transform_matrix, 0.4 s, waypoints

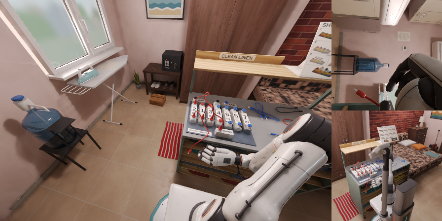R 429 21 821, 57 69 -44, -61 72 34, 11, tips 24 44 154, 25 90 156, 9 61 105, -14 57 93, -30 56 84. Base. Head 14 43. Camera 21 175 1541, 71 17 -69, 23 -97 0
matrix: -0.555 -0.608 0.568 0.429 -0.072 0.715 0.695 0.021 -0.829 0.345 -0.440 0.821; gripper: 0.011; thumb: 0.024 0.044 0.154; index: 0.025 0.090 0.156; middle: 0.009 0.061 0.105; ring: -0.014 0.057 0.093; little: -0.030 0.056 0.084
base: 0.000 0.000 0.000
head: 0.236 0.757

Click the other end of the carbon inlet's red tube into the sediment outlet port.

matrix: -0.665 -0.545 0.512 0.434 0.031 0.664 0.747 0.048 -0.747 0.513 -0.424 0.773; gripper: 0.010; thumb: 0.024 0.044 0.155; index: 0.025 0.089 0.156; middle: 0.009 0.062 0.106; ring: -0.015 0.057 0.093
